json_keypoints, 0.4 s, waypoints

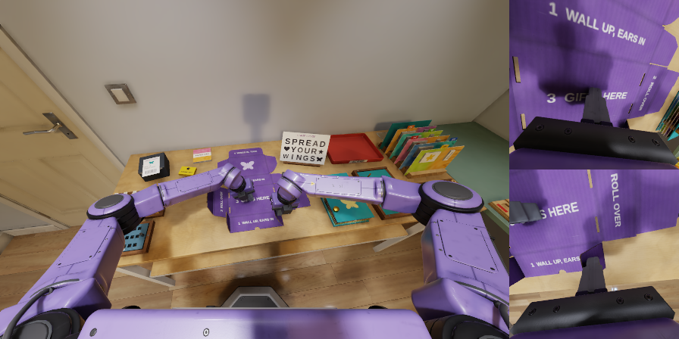R 439 -101 861, 5 8 -100, 14 -99 -7, 0. L 531 18 816, 11 -37 -92, 13 -92 38, 0. Base. Head 0 50. Camera 124 0 1501, 64 0 -77, 0 -100 0
{"right": {"points": [433.3, -109.9, 981.0, 437.3, -90.9, 862.2, 440.1, -110.7, 860.8]}, "left": {"points": [518.3, 61.7, 926.8, 532.7, 8.6, 819.6, 530.1, 26.9, 812.1]}, "base": [0.0, 0.0, 0.000], "head": [0.000, 0.874]}

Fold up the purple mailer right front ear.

{"right": {"points": [431.0, -85.7, 940.3, 434.2, -62.1, 822.3, 437.1, -81.9, 820.1]}, "left": {"points": [518.4, 61.0, 919.1, 532.4, 8.4, 811.7, 529.6, 26.8, 804.2]}, "head": [-0.002, 0.874]}
